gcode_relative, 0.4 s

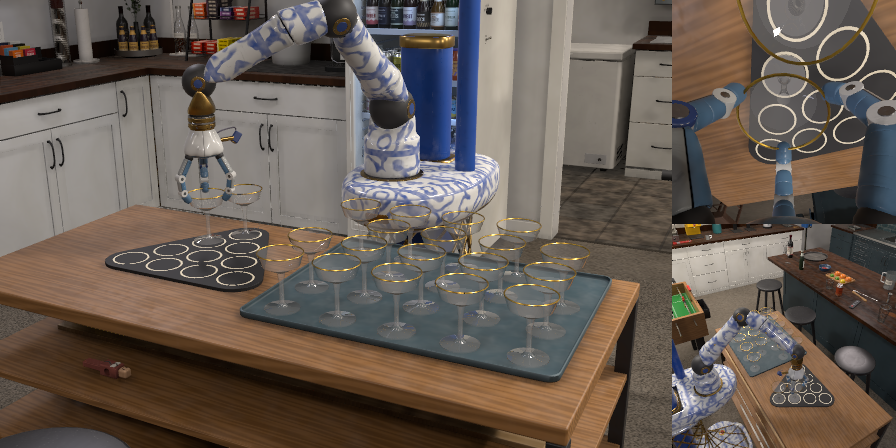R 476 -269 125, -1 -1 -100, 77 64 -1, 78, tips 0 -47 146, 41 23 146, -41 23 146. Base. Camera 1925 849 633, -84 -45 -31, -47 88 -2

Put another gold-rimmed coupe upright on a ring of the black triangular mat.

G91 G1 X0.3 Y0.0 Z-5.0 A0.0 B0.0 C0.0 S68.0
M100 (thumb) 0.0 -7.5 0.8
M100 (index) 10.7 4.8 2.3
M100 (middle) -11.0 5.5 2.7
